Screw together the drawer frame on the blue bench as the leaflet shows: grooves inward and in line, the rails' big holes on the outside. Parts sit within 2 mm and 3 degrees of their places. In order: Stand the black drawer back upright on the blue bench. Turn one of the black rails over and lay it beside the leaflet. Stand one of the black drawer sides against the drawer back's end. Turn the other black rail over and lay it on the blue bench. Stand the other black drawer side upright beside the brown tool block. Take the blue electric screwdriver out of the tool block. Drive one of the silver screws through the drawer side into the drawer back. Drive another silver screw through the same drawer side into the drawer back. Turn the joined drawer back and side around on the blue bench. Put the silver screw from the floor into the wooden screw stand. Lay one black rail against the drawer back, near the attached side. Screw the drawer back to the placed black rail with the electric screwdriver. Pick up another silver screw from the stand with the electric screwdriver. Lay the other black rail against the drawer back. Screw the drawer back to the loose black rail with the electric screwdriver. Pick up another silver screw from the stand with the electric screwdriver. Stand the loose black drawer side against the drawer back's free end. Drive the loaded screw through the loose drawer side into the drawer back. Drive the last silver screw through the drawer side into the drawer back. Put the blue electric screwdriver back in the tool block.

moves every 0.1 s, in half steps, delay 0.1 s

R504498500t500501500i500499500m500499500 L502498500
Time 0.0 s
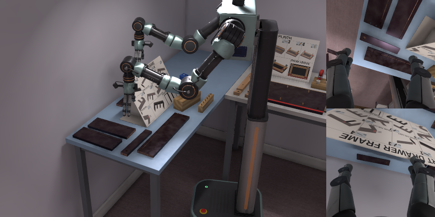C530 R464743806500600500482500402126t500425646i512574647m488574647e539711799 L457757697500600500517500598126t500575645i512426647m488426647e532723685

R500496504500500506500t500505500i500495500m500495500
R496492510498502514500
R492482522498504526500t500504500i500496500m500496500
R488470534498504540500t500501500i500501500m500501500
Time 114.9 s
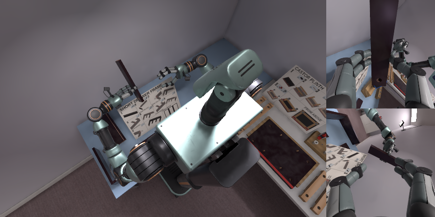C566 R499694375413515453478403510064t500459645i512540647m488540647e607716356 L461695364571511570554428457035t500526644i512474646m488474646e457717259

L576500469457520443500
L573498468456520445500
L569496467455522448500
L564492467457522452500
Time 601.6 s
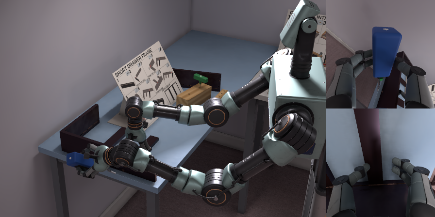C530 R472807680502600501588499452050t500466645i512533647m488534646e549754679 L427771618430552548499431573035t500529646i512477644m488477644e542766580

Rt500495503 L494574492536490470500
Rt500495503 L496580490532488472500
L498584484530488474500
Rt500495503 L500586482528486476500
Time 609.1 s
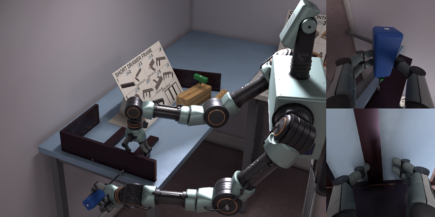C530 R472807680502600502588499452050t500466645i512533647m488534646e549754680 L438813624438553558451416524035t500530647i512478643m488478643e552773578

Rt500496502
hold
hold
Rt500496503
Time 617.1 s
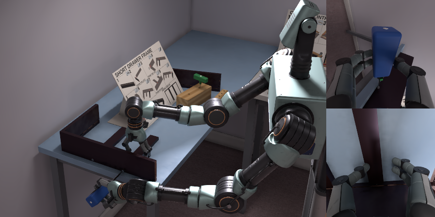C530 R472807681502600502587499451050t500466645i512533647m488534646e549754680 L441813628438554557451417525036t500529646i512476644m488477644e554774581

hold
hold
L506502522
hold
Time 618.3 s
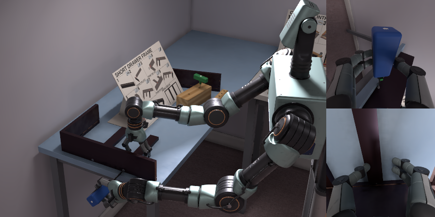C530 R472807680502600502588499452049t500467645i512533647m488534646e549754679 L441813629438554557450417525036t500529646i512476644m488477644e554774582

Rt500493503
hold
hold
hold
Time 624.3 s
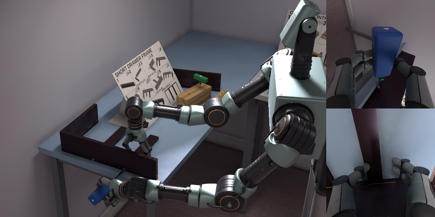C530 R473807680503600502587499452050t500466645i512533647m488534646e549754680 L442813631439555558449417525036t500530646i512477644m488477644e555774583

L502500518
L502500520
hold
L504502522
hold
L504500522
L504500524
Rt500492503
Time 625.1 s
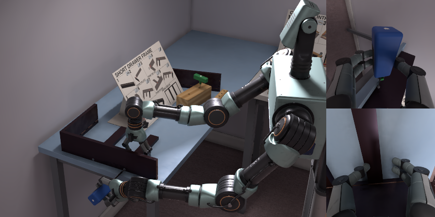C530 R473807680503600502587499451050t500466645i512533647m488534646e549754680 L442813631439555558449417525036t500530646i512477644m488478644e555774583

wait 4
L504500524506504506500
hold
hold
hold
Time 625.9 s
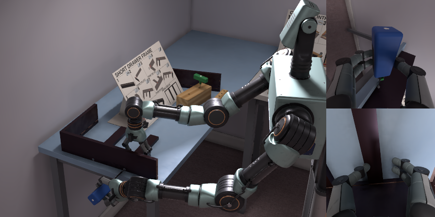C530 R473807680503600502587499451049t500467645i512533647m488534646e549754680 L442813631439555558450417525036t500530646i512477644m488478644e555774583

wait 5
Rt500491503
hold
hold
L506500524
hold
hold
L502500520504502498500
L500500518500502490500
L496498514496502488500
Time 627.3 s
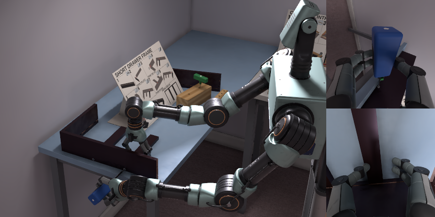C530 R473807680503600502587499451050t500466645i512533647m488534646e549754680 L442813631441557557447419526036t500530646i512477644m488477644e554774583

L496500512496502488500i500528490m500529490
Rt500492504 L498500512496502488500
L498502512498502490500t500459478i500531488m500531488
hold
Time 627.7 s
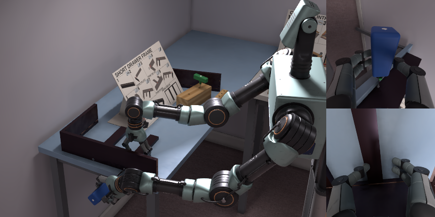C530 R473807680503600502587499451050t500466645i512533647m488534646e549754680 L442813631448566554440426531035t500527645i512475645m488475646e550771584

L500504512502500498500t500460479i500532487m500533486
hold
hold
L498504512500500494500
L498502510498500490500
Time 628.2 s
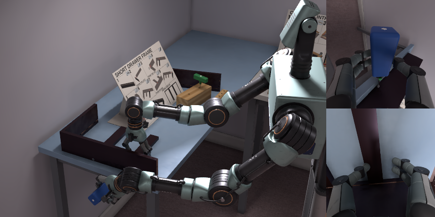C530 R473807680503600502587499451050t500467645i512533647m488534646e549754680 L442813631449567554439427532035t500527645i512475645m488475646e549770584

L496502508
L496504504500500496500
L492504498
L488504492
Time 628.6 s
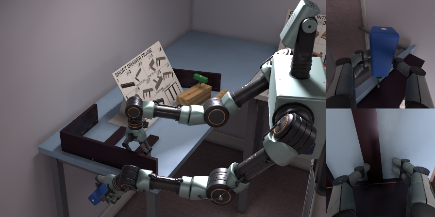C530 R473807680503600502587499452049t500467645i512533647m488534646e549754680 L442813631451569553437430533035t500527645i512475646m488475646e547769584

L484504484502498502500t500461480i500533486m500534485
R518560494 L482504478504498506500
R516550494494498484500t500492503 L482506474506500510500
R514540494494498486500 L482506474508500512500
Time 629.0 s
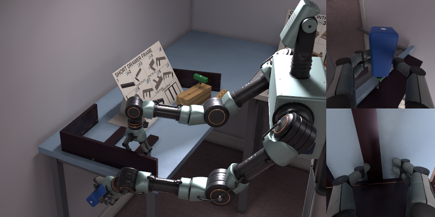C530 R473807680503600502588499452049t500467645i512533647m488534646e549754680 L440813628450568554438428532035t500527645i512474646m488475646e547769582

R508530496496498488500 L484506478508500512500
R504520496496496492500 L490504486506500508500
R502512496498498494500 L496502494
R500506496498498496500 L500500496500498502500
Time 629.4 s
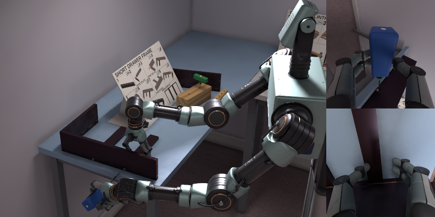C530 R473807680502600502588499452050t500467646i512533647m488534646e550755679 L437813624445561557444422528035t500527645i512474646m488475646e547770578

R502504498
Rt500497500
L504494502t500462481i500533485
Rt500498499
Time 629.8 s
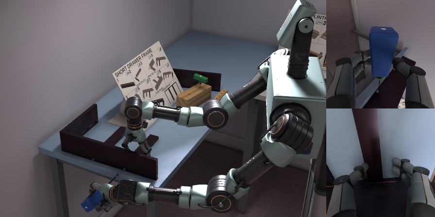C530 R472807680503600502588499452053t500463648i512533647m488534646e550755678 L436814623444560557444422527035t500527645i512474646m488475646e548771578

Rt500499499
Rt500500499
Rt500501499
hold
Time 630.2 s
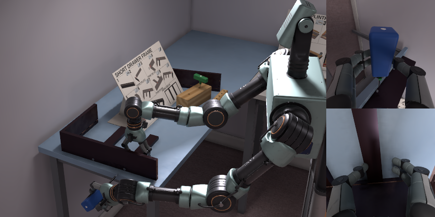C530 R472807680503600502588498452054t500463646i512533647m488534646e550755679 L437814623444560557444422527035t500527645i512475646m488475646e548771578

Rt500501500 L504496500500502500500
Rt500502500 L508494498
L510492498
Rt500503500
hold
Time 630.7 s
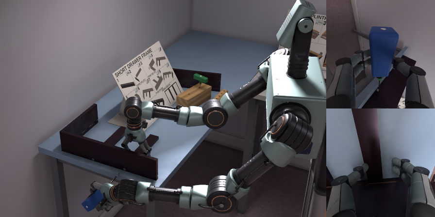C530 R472807680503600502588498452053t500463646i512533647m488534646e550755679 L437813623444560557444422528035t500527645i512475646m488475646e549771577

Rt500503500
Rt500503500
R504498500 L502494498t500462483i500534485m500534484
R504486500t500503500 L504486486498506504500
R502468502500500502500 L508474472498514510500
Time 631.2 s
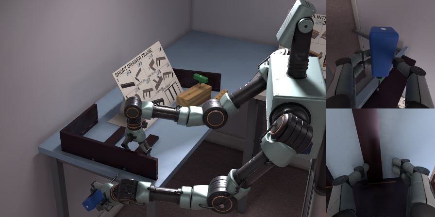C530 R472807680504600501588498452052t500464646i512533647m488534646e550755679 L438813623444560557444422528035t500527645i512475646m488475646e549771577

R492442510500498506500 L516456450496526518500
R482422522500498512500t500499500 L522436436492536526500
R468412538502496518500 L530422430490544534500
R460412550502494522500 L540416436490548538500
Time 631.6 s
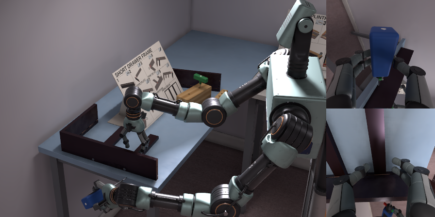C530 R470797682499600501588501453049t500467646i512533647m488534646e549754680 L440805614448556564459418539035t500527645i512475646m488475646e550773569

R452412558502494526500 L552412442490552540500
R456420554502494526500 L560412450492552542500
R468440542502496520500 L566416460492552542500
R478458528502498514500 L572426474492552542500
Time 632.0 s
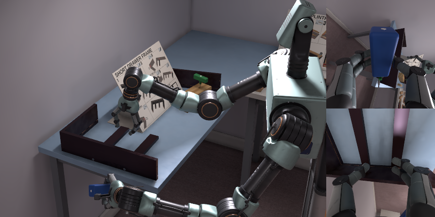C530 R459778694481598503589519458051t500466646i512533647m488534646e545749686 L451786601460547579506416553035t500527645i512475646m488475646e553772552

R490480514 L574446500492550540500
L574468526494548538500
R504498502 L574492556498546538500
L572508576500542536500
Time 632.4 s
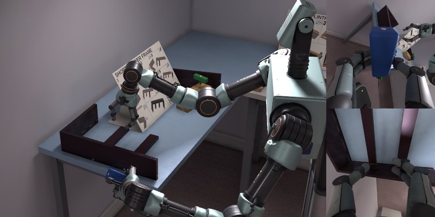C530 R456774696477597503588523458051t500466646i512533647m488534646e544747688 L465777601474543586542425550035t500527645i512475646m488475646e557772544

L574512588502540538500
L576510588502538540500t500462483i500534484m500535483
L578504582506536542500
L582500582508538546500
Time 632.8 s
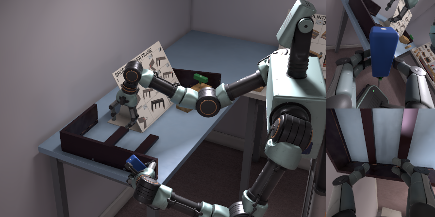C530 R457774696477597503588522458051t500466646i512533647m488534646e544747688 L482779621491537592576443531035t500527645i512475646m488475645e562778554

L582494578510536548500
L584488576512536550500
L582482572516532550500
L576478564516528548500
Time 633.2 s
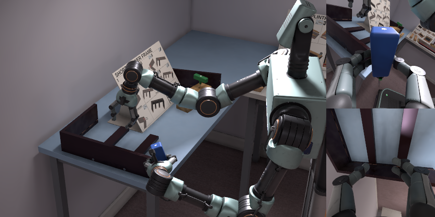C530 R457774696477597503588522458051t500466646i512533647m488534646e544747688 L499778637503529596596473505035t500528646i512475645m488476645e572783567

L558482546512522538500
L540486530510516526500
L520492514506508514500
hold
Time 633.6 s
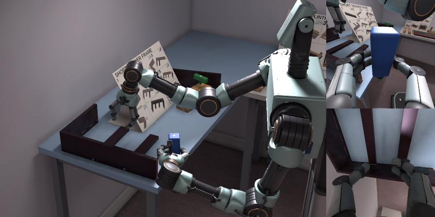C530 R457774696477597503588523458051t500466646i512533647m488534646e544747688 L510775646510522597599497490035t500528646i512476645m488476645e579784578

hold
L502496498
hold
R504490500e498490502 L502488500e496490500
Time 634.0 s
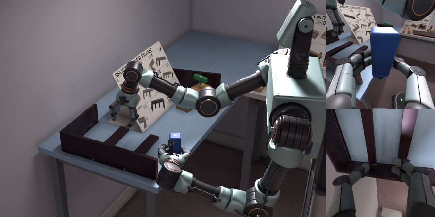C530 R457774696477597503588523458051t500466646i512533647m488534646e544747688 L510774646511522597599498490035t500528646i512476645m488476645e580784579

R502476500e498474502 L502474500e496476500
R502458500e498460502 L502458500e496462500
R504446500e496452502 L504446498e494456500
R504442500e496450502 L504442498e494454502
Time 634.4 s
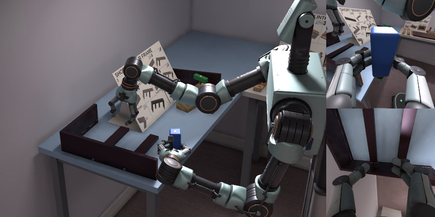C530 R457769696477597503588523458051t500466646i512533647m488534646e544743688 L510769646511522597599498490035t500528646i512476645m488476645e579780579

R502450500e498452502 L504450500e496456500
R502456500e498454500 L502456500e496456500
R502458500e500456500 L502458500e496456500
R504456498e500456500 L502456500e496456500
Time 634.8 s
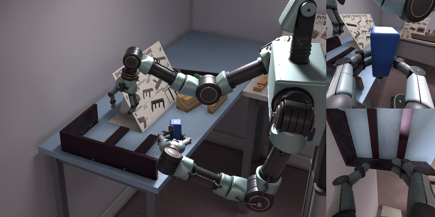C530 R457759696477597503588523458051t500466646i512533647m488534646e544733688 L510759646511522597599498490035t500528646i512476645m488476645e579771579

R504454498e498454500 L502454500e496456500
R504460498e500458500 L504458498e498458500
R502470500e502460502 L504468498e500458498
hold
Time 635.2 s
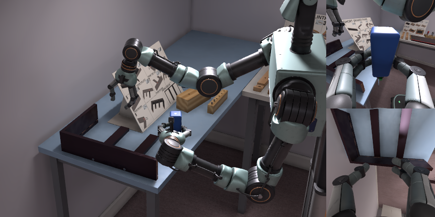C530 R457750696477597503588523458051t500466646i512533647m488534646e544725688 L510750646511522597599498490035t500528646i512476645m488476645e579763579

hold
hold
R502494500 L500494500
hold
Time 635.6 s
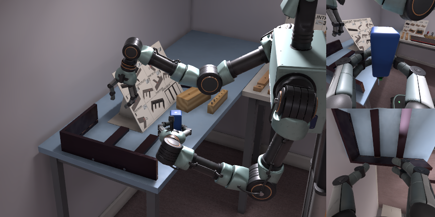C530 R456750696477597503588522458051t500466646i512533647m488534646e544722688 L510750646511522597599498490035t500528646i512476645m488476645e580760579

hold
B500495498
B500486494
B499475489
